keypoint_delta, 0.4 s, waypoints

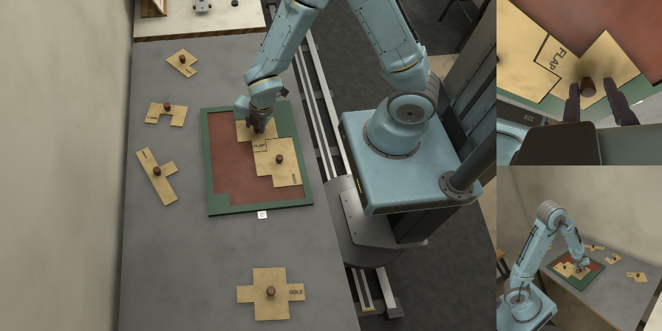R 36 887 670, 0 100 0, -87 0 50, 34. Base. Camera 921, 0 85 52, 100 0 0

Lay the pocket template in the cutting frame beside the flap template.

R491462511500500501500500501 B500500500
